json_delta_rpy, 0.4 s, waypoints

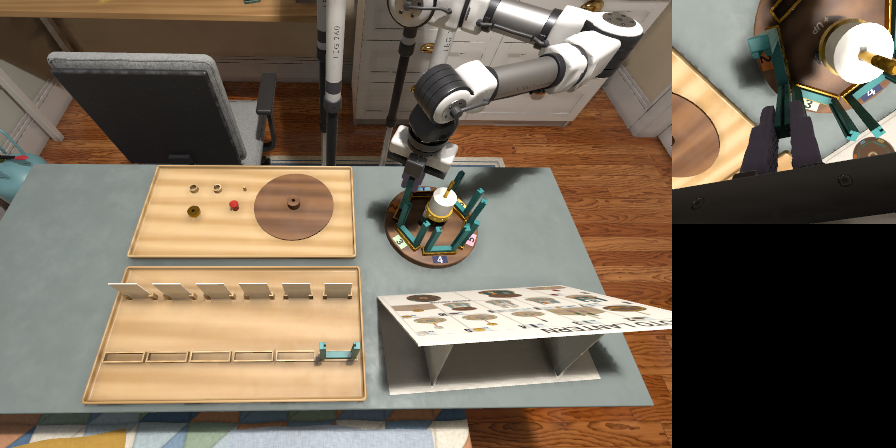R 588 -61 965, -4 2 -100, 57 82 0, 12. Base. Camera 984 -285 1509, -50 9 -86, 14 99 2

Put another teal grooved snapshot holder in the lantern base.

{"arm": {"position": {"x": -0.2, "y": -0.2, "z": -9.5}, "rotation": {"roll": 0.0, "pitch": -0.1, "yaw": 0.1}, "grip": 0.00}, "base": {"forward": 0.1, "left": 0.0, "turn_left": 0.0}}
